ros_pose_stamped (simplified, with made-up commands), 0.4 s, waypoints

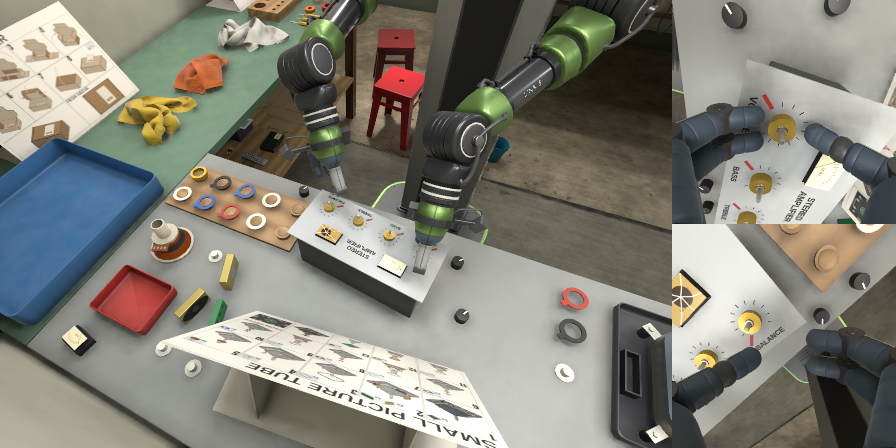R 452 -114 155, -1 -2 -100, -57 -82 2, 34, tips 0 -26 130, 12 25 131, -12 25 130. L 483 114 118, 0 0 -100, 98 22 0, 30, tips 0 25 129, 12 -23 130, -12 -23 130. Base. Camera 854 176 703, -48 -33 -81, -53 85 -4
right_pose: {position: {x: 0.4515, y: -0.1145, z: 0.1546}, orientation: {x: 0.953, y: -0.301, z: -0.004, w: 0.010}}
right_gripper: {position: 0.0344}
right_thumb: {thumb_x: 0.0000, thumb_y: -0.0264, thumb_z: 0.1295}
right_index: {index_x: 0.0115, index_y: 0.0250, index_z: 0.1308}
right_middle: {middle_x: -0.0115, middle_y: 0.0253, middle_z: 0.1305}
left_pose: {position: {x: 0.4829, y: 0.1138, z: 0.1176}, orientation: {x: 0.624, y: 0.781, z: 0.001, w: 0.000}}
left_gripper: {position: 0.0304}
left_thumb: {thumb_x: 0.0000, thumb_y: 0.0246, thumb_z: 0.1292}
left_index: {index_x: 0.0115, index_y: -0.0228, index_z: 0.1305}
left_middle: {middle_x: -0.0115, middle_y: -0.0231, middle_z: 0.1304}
base: {forward: 0.0000, left: 0.0000, turn_left: 0.000}

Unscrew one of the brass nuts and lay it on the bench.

right_pose: {position: {x: 0.4824, y: -0.0956, z: 0.1477}, orientation: {x: 0.928, y: -0.372, z: 0.000, w: 0.000}}
right_gripper: {position: 0.0345}
right_thumb: {thumb_x: 0.0000, thumb_y: -0.0268, thumb_z: 0.1296}
right_index: {index_x: 0.0115, index_y: 0.0258, index_z: 0.1307}
right_middle: {middle_x: -0.0115, middle_y: 0.0253, middle_z: 0.1304}
left_pose: {position: {x: 0.4828, y: 0.1138, z: 0.1168}, orientation: {x: 0.624, y: 0.781, z: 0.000, w: 0.000}}
left_gripper: {position: 0.0324}
left_thumb: {thumb_x: 0.0000, thumb_y: 0.0257, thumb_z: 0.1300}
left_index: {index_x: 0.0115, index_y: -0.0231, index_z: 0.1306}
left_middle: {middle_x: -0.0115, middle_y: -0.0234, middle_z: 0.1305}
base: {forward: 0.0001, left: 0.0000, turn_left: 0.000}
